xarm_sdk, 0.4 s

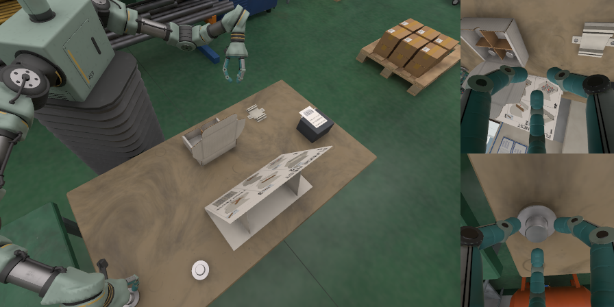R 372 -680 41, 5 -7 -100, 99 12 4, 46, tips 0 -31 146, 27 16 146, -27 16 146. L 599 180 187, 7 -58 -81, 40 76 -51, 28, tips 0 22 146, 19 -11 146, -19 -11 147. Base. Camera 651 -609 846, -3 52 -85, 99 13 4
right.set_servo_cartesian([371.5, -680.1, 41.2, 177.6, 4.5, 96.6])
right.set_gripper_position(277)
right.move_thumb(0.0, -31.2, 146.4)
right.move_index(27.1, 15.8, 146.2)
right.move_middle(-26.5, 15.6, 146.4)
left.set_servo_cartesian([599.4, 180.2, 186.8, -147.8, 16.5, 162.5])
left.set_gripper_position(169)
left.move_thumb(0.0, 22.1, 146.4)
left.move_index(19.3, -11.3, 146.3)
left.move_middle(-18.8, -11.3, 146.7)
base.move(0.0, 0.0, 0.0)

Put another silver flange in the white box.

right.set_servo_cartesian([371.6, -680.2, 34.3, 177.5, 4.5, 96.6])
right.set_gripper_position(121)
right.move_thumb(0.0, -17.1, 143.5)
right.move_index(13.0, 7.2, 142.5)
right.move_middle(-11.2, 6.6, 142.6)
left.set_servo_cartesian([599.3, 180.3, 186.9, -147.8, 16.5, 162.5])
left.set_gripper_position(170)
left.move_index(19.4, -11.4, 146.2)
left.move_middle(-18.9, -11.5, 146.6)
base.move(0.0, 0.1, 0.0)
